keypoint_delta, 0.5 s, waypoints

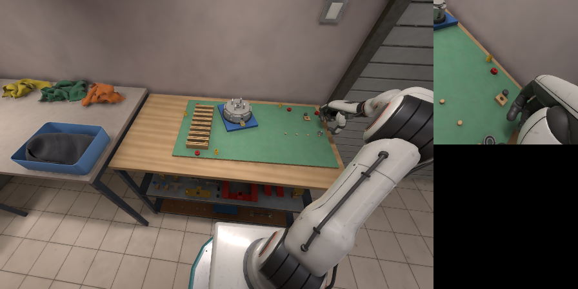R 558 638 625, -1 100 5, -19 -5 98, 26, tips 24 34 155, 24 100 156, 9 62 106, -14 57 94, -31 55 85. Base. Head 5 52. Camera 1466, 0 78 62, 100 0 0

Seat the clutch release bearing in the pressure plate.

R500510500502500496500499505t500500500i500500500m500500500r500500500l501500499 B500499500
